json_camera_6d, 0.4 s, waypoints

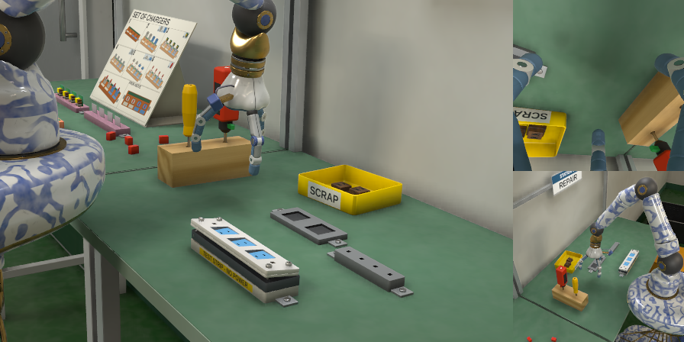R -37 -37 1389, -13 89 43, -46 -44 78, 126, tips 0 -71 147, 61 36 146, -62 36 147. Base. Camera 467, 3 -96 -28
{"arm": {"position": [-0.037, -0.037, 1.389], "rotation": [-0.880, 0.093, -0.465, -0.456, -0.437, 0.775], "gripper": 0.126, "thumb": [0.000, -0.071, 0.147], "index": [0.061, 0.036, 0.146], "middle": [-0.062, 0.036, 0.147]}, "base": [0.000, 0.000, 0.000]}

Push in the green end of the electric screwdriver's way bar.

{"arm": {"position": [-0.025, -0.058, 1.432], "rotation": [-0.597, 0.291, -0.748, -0.787, -0.391, 0.477], "gripper": 0.126, "thumb": [0.000, -0.071, 0.147], "index": [0.062, 0.036, 0.146], "middle": [-0.062, 0.036, 0.147]}, "base": [0.000, 0.000, 0.000]}
